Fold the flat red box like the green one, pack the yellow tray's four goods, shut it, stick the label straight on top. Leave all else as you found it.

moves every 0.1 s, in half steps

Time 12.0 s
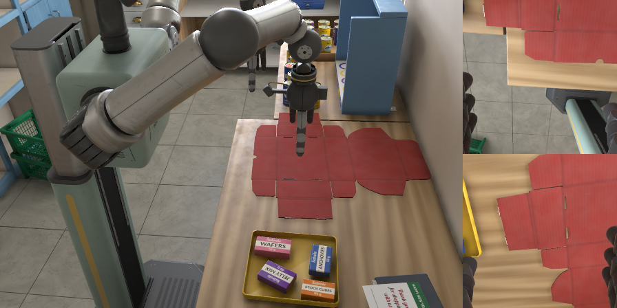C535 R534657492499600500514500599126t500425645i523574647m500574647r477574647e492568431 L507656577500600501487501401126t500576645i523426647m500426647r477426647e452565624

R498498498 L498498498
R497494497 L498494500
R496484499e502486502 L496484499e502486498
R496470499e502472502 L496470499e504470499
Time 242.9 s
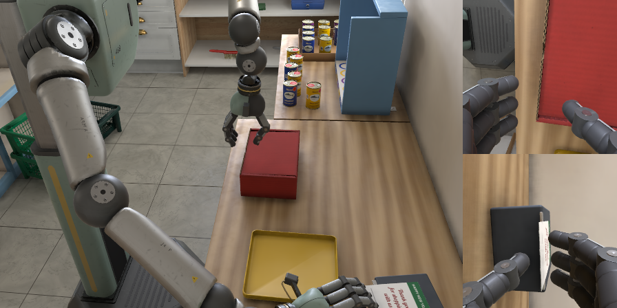C535 R553690389594515531514401505020t500481645i523517647m500518646r477517647e431634409 L499670512491600501599509486045t500532645i523470647m500470647r477470647e498566578

R513496507t500505500i500495500m500496500r500495500 L532474570494500489500
R503496505t500505500i500495500m500496500r500495500 L545476594492500482500
Rt500505500i500495500m500496501r500495500 L552478608489500477500
Rt500505500i500495500m500496501r500495500 L557480615489500477500e480480627
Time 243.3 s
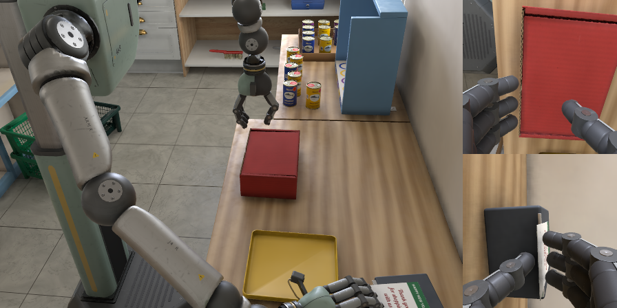C535 R555690389594514530513401504010t500486645i523511647m500514646r477511647e432635410 L509665530503600495599496486044t500532645i523470647m500470647r477470647e497561600

Rt500505500i500495500m500495500r500495500 L557482613489500477500e470486625
Rt500505500i500495500m500494500r500495500 L553484602491500477500e467498613
Rt500505500i500495500m500494500r500496500 L548486590492500480500e464502599
R498492502i500499500m500495500r500499500 L533490565495500487500
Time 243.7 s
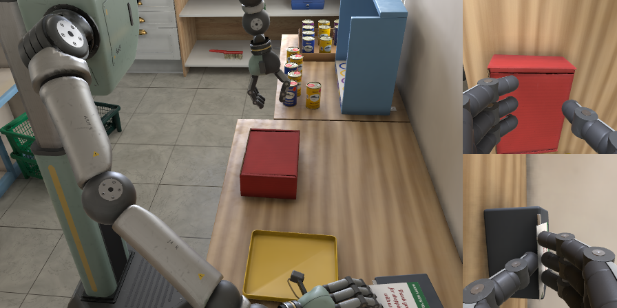C535 R555690390594514530513401504001t500490645i523507647m500509647r477507647e433635411 L519662550518598488597481486044t500532645i523470647m500470647r477470647e490560625

R500486502t500502499i500498499m500499499r500498499 L518494537496500491500
R502472500t500503498r500497499 L507496516
R502458500i500497498
R500446502
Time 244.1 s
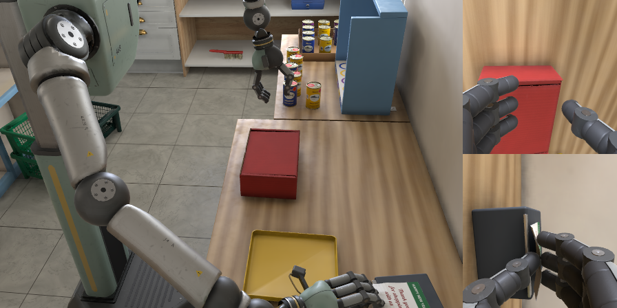C535 R556685389594514530513401504000t500492645i523506646m500508646r477505647e430632407 L523661557523596486596475487044t500532645i523470647m500470647r477470647e487560631

R496440501t500503499m500498500
R489430502i500499500e471460465
R487426505
R481438520 L497500503
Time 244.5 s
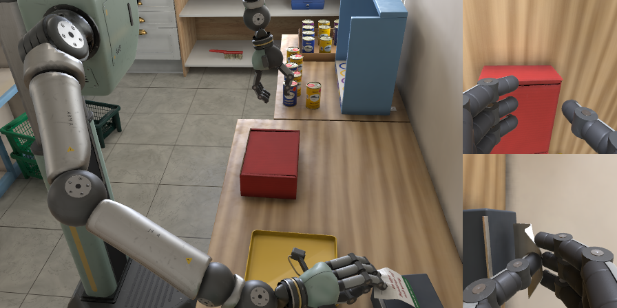C535 R554671389594514530514401504000t500493645i523504646m500508647r477504646e422624399 L523661557523596486596475487044t500532645i523470647m500470647r477470647e487560631

R473460547r500499499
R465476593500502498500m500497498
R456480634498506498500
R452488653500506500500e457486489
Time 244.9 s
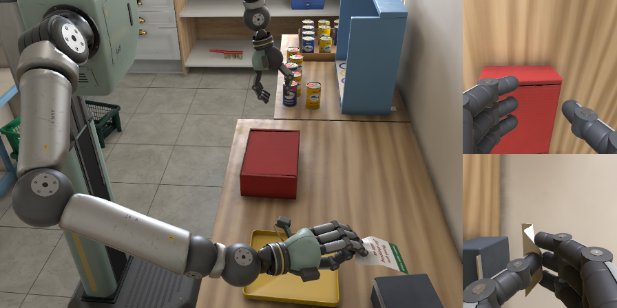C535 R547665407595514527514401504000t500493645i523504646m500508647r477503646e410619395 L523661557523596486596476487044t500532645i523470647m500470647r477470647e487560631

R453490649500504498500e479494495
R453496647500504498500e487512503
R453500647500506500500
R450502651500506500500
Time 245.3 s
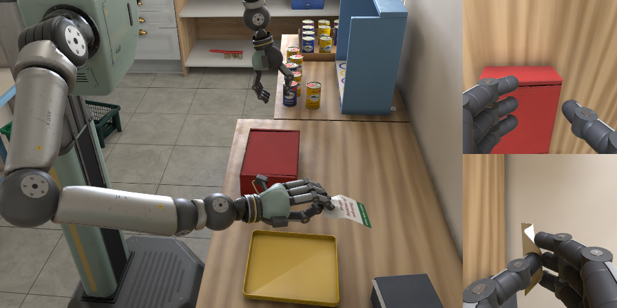C535 R537665439596514523514401503000t500493645i523504646m500508646r477503646e405620395 L523661557523596486596476487044t500532645i523470647m500470647r477470647e487560631

R450502653500506498500
R450504653500506500500 L498498502
R449504657500504500500
R450504651500504498500e511600578
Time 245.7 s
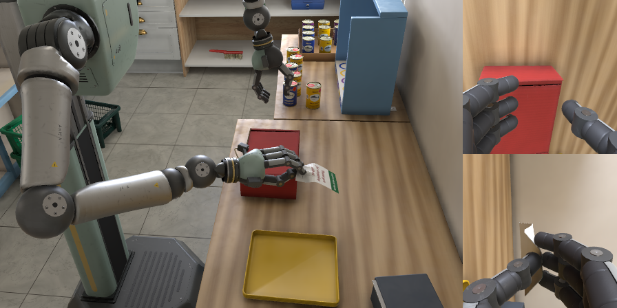C535 R528665467597514519514401502000t500493645i523504646m500508646r477503646e406637404 L523661557523596486596475487044t500532645i523470647m500470647r477470647e487560631

R451504647500506498500e511606597
R453504639498506500500e504602610
R455504627498506500500e499590616
R460504618500504500500
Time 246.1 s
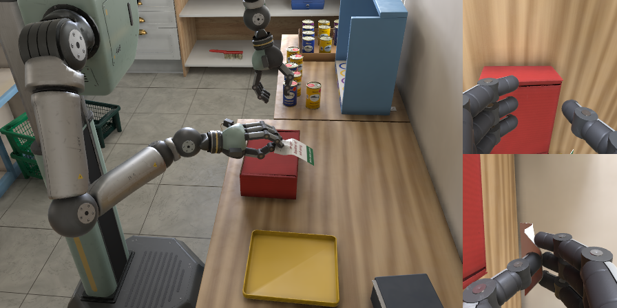C535 R517666501598514515514401502000t500493645i523504646m500508646r477503646e406658427 L523661557523596486596475487044t500532645i523470647m500470647r477470647e487560631

R465504601500504500500
R472502580
R478502561500502500500
R489500532
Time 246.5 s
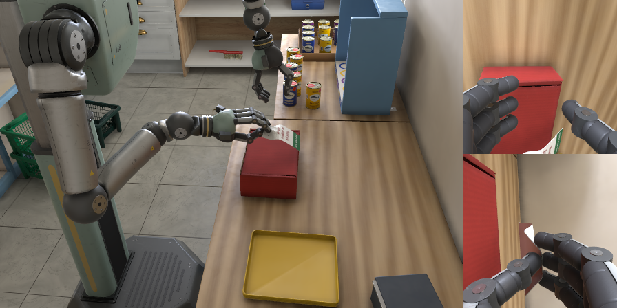C535 R511667519598514513514401501000t500493645i523504646m500508646r477503646e404668446 L523661557523596486596475487044t500532645i523470647m500470647r477470647e487560631

hold
hold
R498498498
R498500500
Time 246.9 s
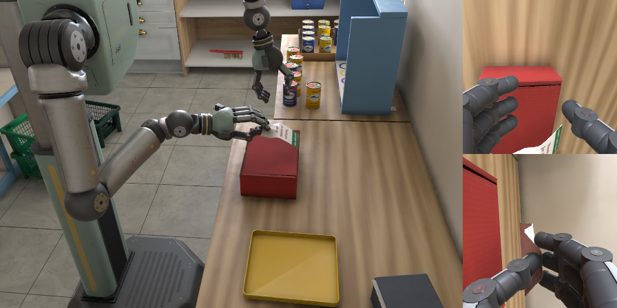C535 R511667520598514512514401501000t500493645i523504646m500508646r477503646e404668448 L523661557523596486596475487044t500532645i523470647m500470647r477470647e487560631

R496510501500504500500
R496522501500506500500
R496526501500506500500
R494526501500506500500
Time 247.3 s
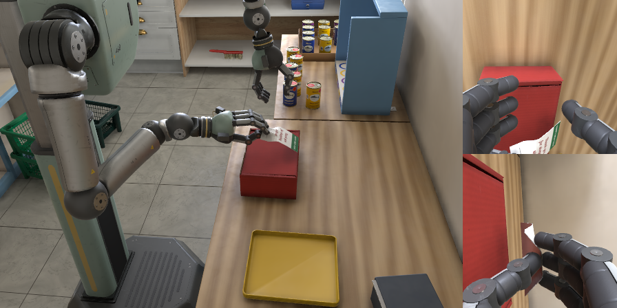C535 R510671521599514509514401501000t500493645i523504646m500508646r477503646e403669450 L523661557523596486596475487044t500532645i523470647m500470647r477470647e487560631

R489522502501504504500
R485518501502502509500e499502504
R485514501501500513500
R485514501503500515500
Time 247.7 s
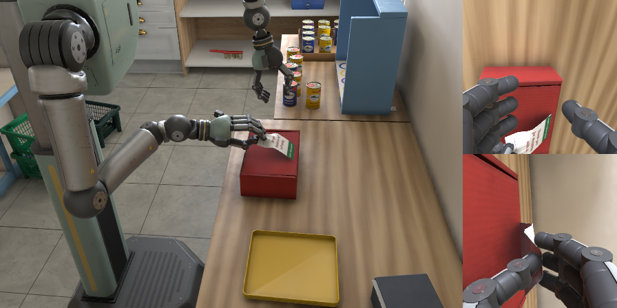C535 R508675521598518507518402500000t500493645i523504646m500508646r477503646e402670452 L523661557523596486596475487044t500532645i523470647m500470647r477470647e487560631

R485514501504500517500
R485514501504500519500
R489512502504500519500
R492510500502500517500
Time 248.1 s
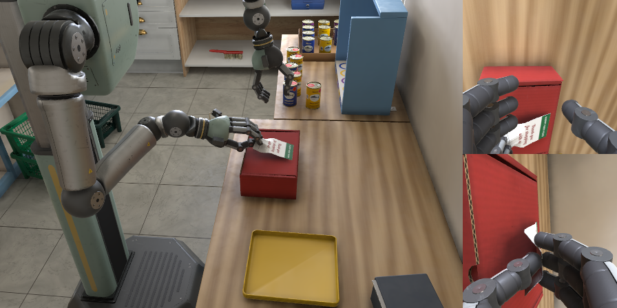C535 R506679522595531508531405498000t500493645i523504646m500508646r477503646e400670453 L523661557523596486596475487044t500532645i523470647m500470647r477470647e487560631

R494506501
hold
hold
hold
hold
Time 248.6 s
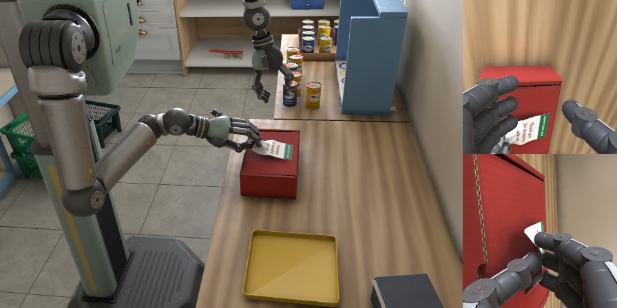C535 R505680522593536508537407497000t500493645i523504646m500508646r477503646e400670454 L523661557523596486596475487044t500532645i523470647m500470647r477470647e487560631

R498498498
R497498495
hold
R497500497
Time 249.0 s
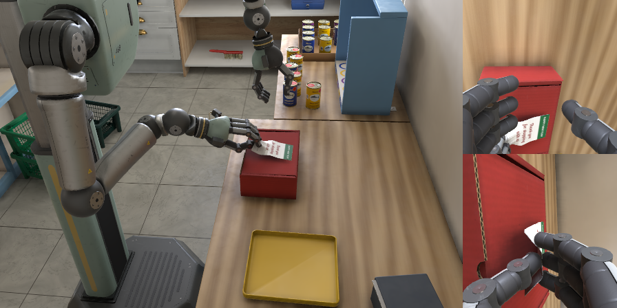C535 R505680521593536508537407497000t500493645i523504646m500508646r477503646e400670453 L523661557523596486596475487044t500532645i523470647m500470647r477470647e487560631

hold
hold
L509510457502500500500
L521524413504500499500
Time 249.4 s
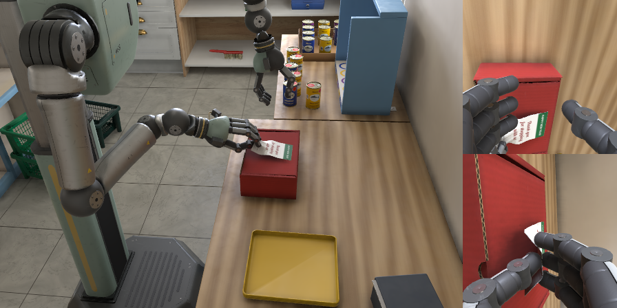C535 R505680522593536508536407497000t500493645i523504646m500508646r477503646e400670453 L525663552523597487596476487044t500532645i523470647m500470647r477470647e489560627

L530534382508500500500
L532536376508500500500e542520358
L525538389507500497500
L516540411507500497500
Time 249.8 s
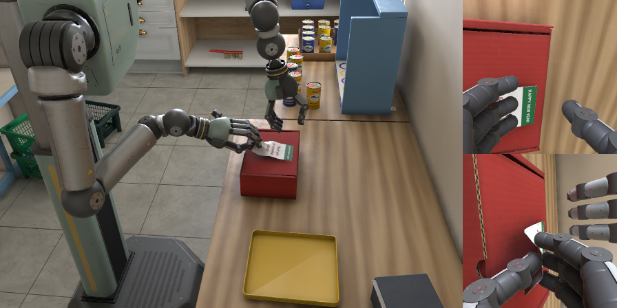C535 R505681521593536508537407497000t500493645i523504646m500508646r477503646e400670453 L531670529523597492596476485044t500532645i523470647m500470647r477470647e498565598

L509544432507498497500
L505544450505498497500
L503540468
L501534486
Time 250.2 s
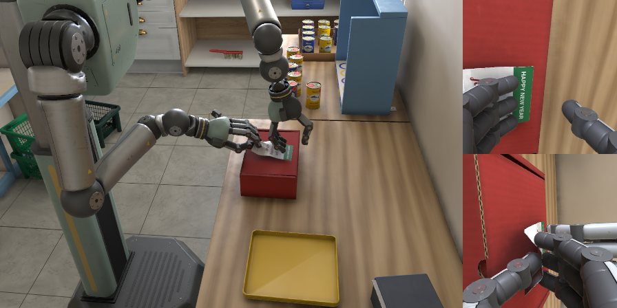C535 R505680521593536508537407497000t500493645i523504646m500508646r477503646e399670453 L533681517524597496596476485044t500532645i523470647m500470647r477470647e499573582

L499528496500500500500
L500520498
L498512500
Lr500499500
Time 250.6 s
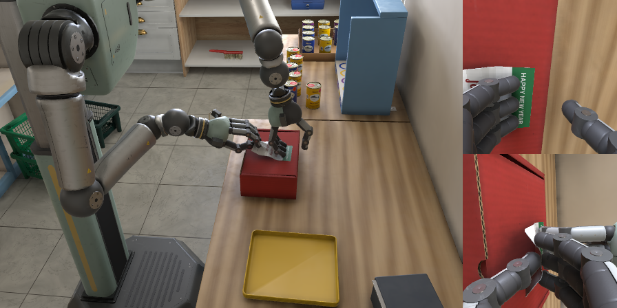C535 R505680521593536508536407497000t500492645i523504646m500508646r477503646e400670453 L533683517523597496596476485043t500532645i523472646m500471646r477471646e500575580

Li500498501
Rm500497499 Lm500498501
Rt500502499 Lr500498501
R498494502t500501500m500499500 L500508500i500497501
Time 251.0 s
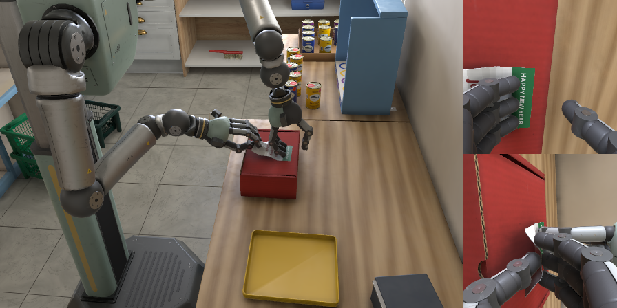C535 R505680521593536508537407497000t500492645i523504646m500508646r477503646e400670453 L533683517523597497596477485043t500532645i523471646m500471646r477471646e500576580

R498492502t500499500m500501500 L500506500m500497501r500497501
R498490502i500501500r500501500
R498490502t500499500i500502500m500502500r500502500 Li500497501
Rm500502500 Lm500498501
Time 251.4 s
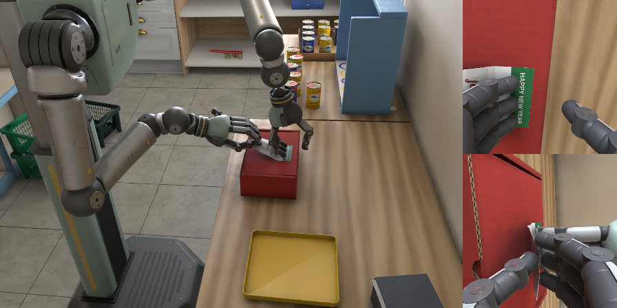C535 R505679521593536508537407497002t500489646i523505646m500509646r477504646e400670454 L533683517523597497596477485044t500532645i523471646m500470646r477470646e500576580

Rt500498499i500504500m500504500r500504500 Li500497502
Rt500494498i500508500m500507500r500508500 Lr500498501
R498498500t500492498i500509501m500507500r500510501 Lm500498502
R498498500t500493498
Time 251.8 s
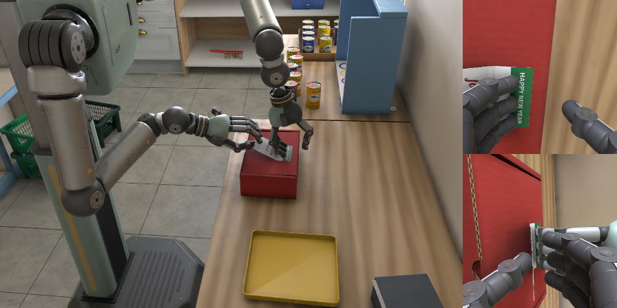C535 R505679521593536508536407497016t500482645i523513646m500515646r477512646e400670454 L533683517523597497596477485044t500532645i523470647m500470647r477470647e500575580

Ri500504501m500501501r500505501
Rt500498499 Lm500498501
Ri500502500 Li500496501
Rt500501499i500501500m500500499
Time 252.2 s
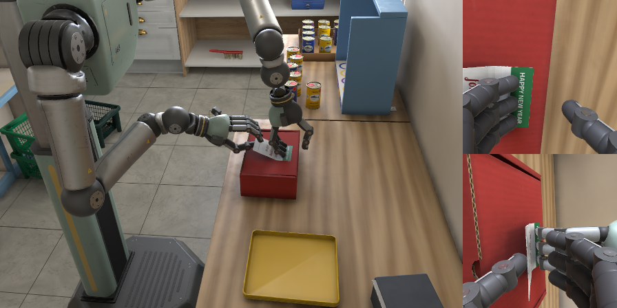C535 R505679521593536508536407497020t500478644i523515647m500516647r477515647e400670454 L533683517523597497596477485044t500532645i523470647m500470647r477470647e500575580

Rt500502500m500500499
Rt500503500
Rt500503500
Rt500503500 Lm500498500
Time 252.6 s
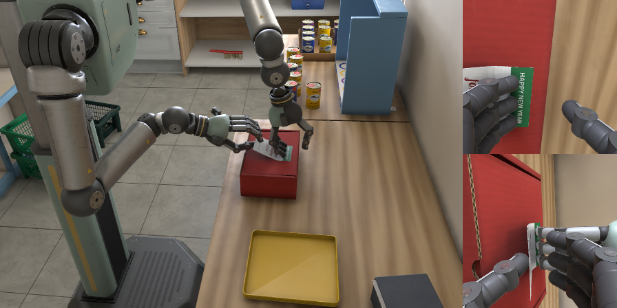C535 R505679521593536508536407497018t500480644i523516647m500516646r477515647e400670454 L533683517523597497596477485044t500532645i523470647m500470647r477470647e500575580

Rt500503500
R492498500t500503500 Lr500499500
R485498501
hold
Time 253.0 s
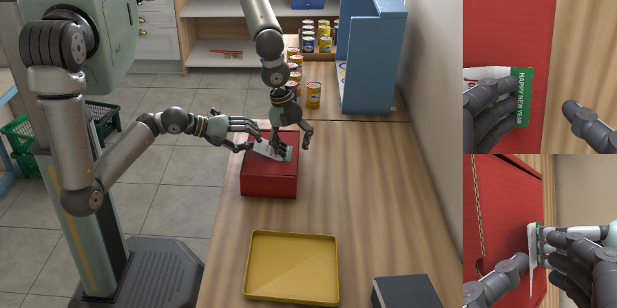C535 R504679521593536508537407497018t500480646i523516647m500516646r477515647e399670454 L533683517523597497596477485045t500532645i523470647m500470647r477469647e500575580

Rt500504499
Rt500505498
hold
Rt500505498 Lr500500501
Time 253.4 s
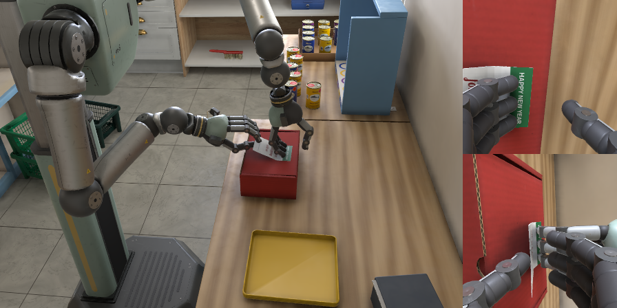C535 R504679521593536508536407497017t500481645i523516647m500516646r477515647e399670454 L533683517523597497596477485045t500532645i523470647m500470647r477469647e500575580

R500498500
R506498499t500502499 Lr500501500
R508498500t500499500 Li500496500
Rt500498501
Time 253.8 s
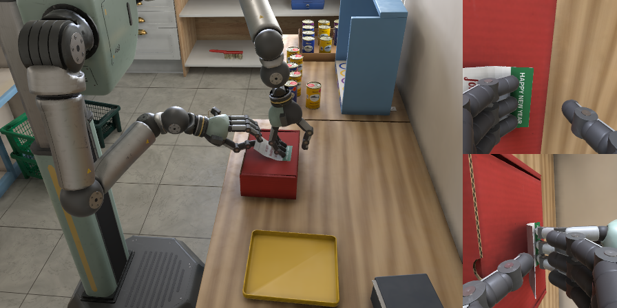C535 R504679521593536508536407497014t500484644i523516647m500516646r477515647e399670454 L533683517523597497596476485044t500532645i523470646m500470646r477470647e500575580

hold
Li500496501
R500498500
hold
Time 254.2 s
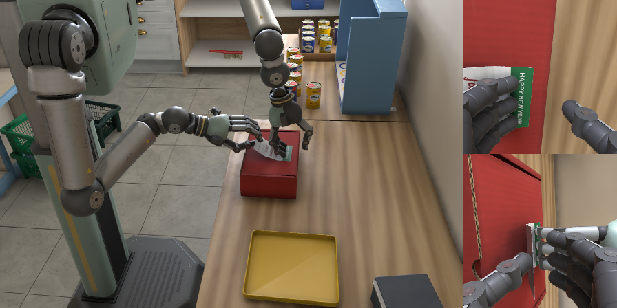C535 R505679521593536508537407497015t500483645i523516647m500516646r477515647e400670454 L533683517523597496596476485044t500532645i523470646m500470646r477470646e500576580

hold
Lm500499501
hold
Li500496502
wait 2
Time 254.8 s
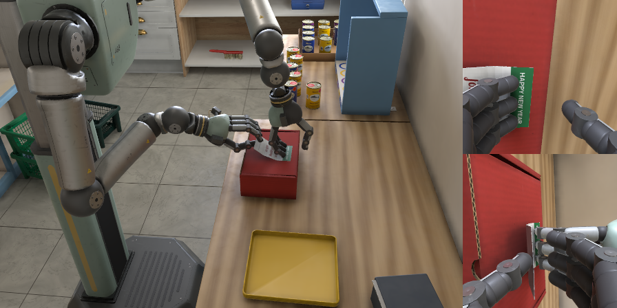C535 R505678521593536508536407497015t500483645i523516647m500516646r477515647e400670454 L533683517523597497596477485044t500532645i523470646m500470646r477470646e500575580

Lm500499501
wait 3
Lm500499501
hold
hold
R498500500 Li500495501
R492500500
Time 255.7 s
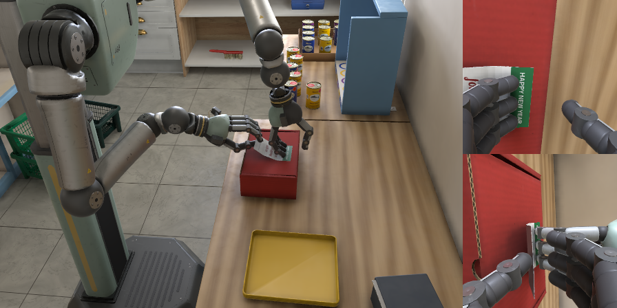C535 R505679521593536508536407497015t500483645i523516647m500516646r477515647e400670454 L533683517523597497596477485044t500532645i523470647m500470647r477470647e500575580

R487500501
R490500500
hold
hold
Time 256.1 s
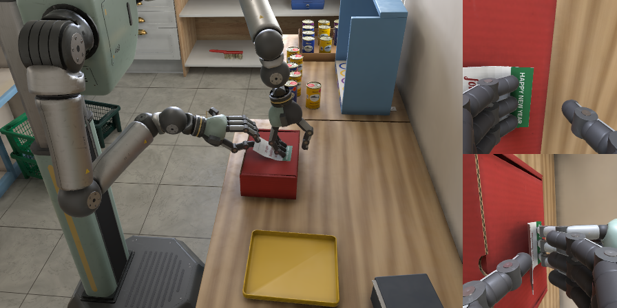C535 R503679521593536508537407497015t500483645i523516647m500516646r477515647e398670453 L533683517523597497596476485044t500532645i523470647m500470647r477470647e500575580

hold
hold
R500498502
hold
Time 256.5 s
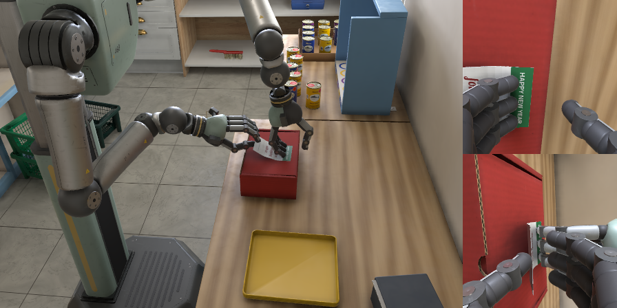C535 R503679521593536508537407497015t500483645i523516647m500516646r477515647e398670454 L533683517523597497596477485044t500532645i523470647m500470647r477470647e500575580

R500500502
R500500500
hold
hold
R492500500
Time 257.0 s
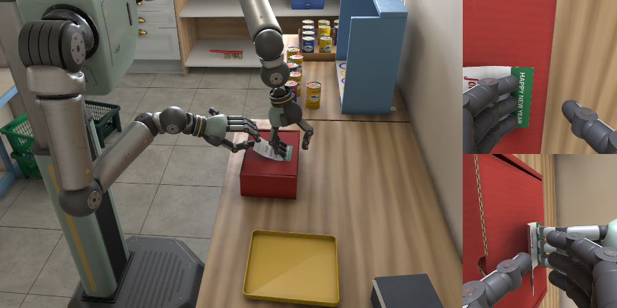C535 R503679521593536508537407497015t500483645i523516647m500516646r477515647e398670454 L533683517523597497596477485044t500532645i523470647m500470647r477470647e500575580

R482500500
R472500498
R466500497e484498490 Li500494501
R461498493
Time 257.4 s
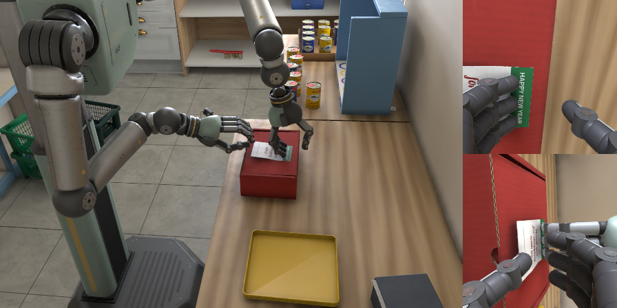C535 R499679521593536508537407497015t500483645i523516647m500516646r477515647e395670452 L533683517523597497596477485044t500532645i523470647m500470647r477470647e500576580

R458500487500498500500 L498506502
R457502470501490496500 L496492501
R462502451500482490500 L487476503
R466504431498472483500e476418347 L466476505i500499500e499476514
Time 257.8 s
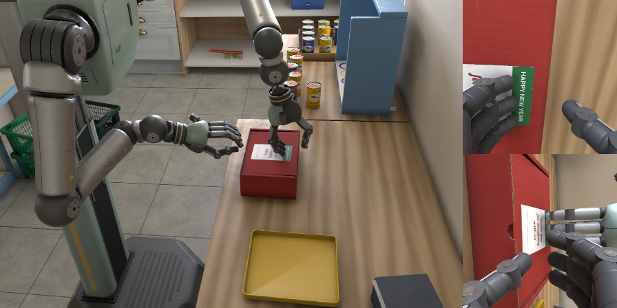C535 R489679514593533515534406499015t500483645i523516647m500516646r477515647e389664438 L532681517523597496596476485045t500532645i523465647m500469647r477470647e499574581

R468504421498464481500e470388340 L444488510i500504499m500501499
R470504415498460483500e485368347 L450510512
R473504410497462485500 L472528506
R486502405498470491500 L491528504i500502500
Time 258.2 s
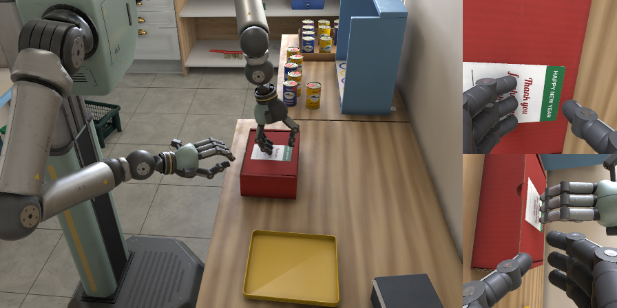C535 R483680496589522539520402508016t500483645i523516647m500516646r477515647e386638406 L523683518524597496596476485044t500532645i523469647m500470647r477470647e500573583

R497498403498480498500
R502494406498486502500
R508492408497488503500
R511492421499490504500 L499492504r500499500
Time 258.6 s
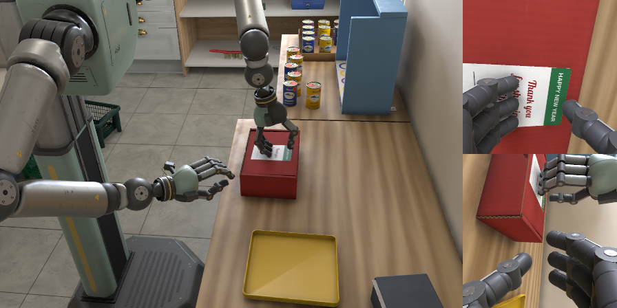C535 R483679478584522549519403512016t500483645i523516647m500516646r477515647e389614393 L523684518523597496596476485043t500532645i523470646m500471646r477471646e500574583

R509494443500492502500 L495476505i500500501
R505496468 L472472508
R500496490 L442484514
L442508514
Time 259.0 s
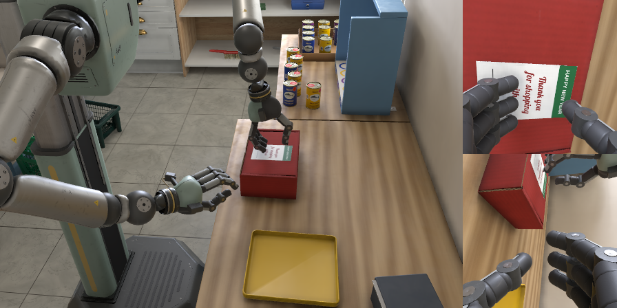C535 R485679467581524553520403513016t500483645i523516647m500516646r477515647e391606390 L519680519524597496596476485044t500532645i523470647m500470646r477470646e500571585

R497498503 L468528507
L489530502
hold
hold
